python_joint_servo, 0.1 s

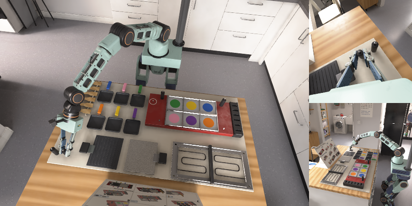R joints 28 59 1 55 17 27 -26, 791 -350 53, 62 -17 -76, -25 -97 1, 20. Torso joints 353. Base. Camera 1036 79 892, -57 -5 -82, -13 99 4
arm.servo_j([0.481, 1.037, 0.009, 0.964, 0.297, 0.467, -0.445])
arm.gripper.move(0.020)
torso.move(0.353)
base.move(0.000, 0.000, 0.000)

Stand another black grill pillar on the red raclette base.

arm.servo_j([0.479, 1.025, 0.006, 0.966, 0.296, 0.477, -0.441])
arm.gripper.move(0.011)
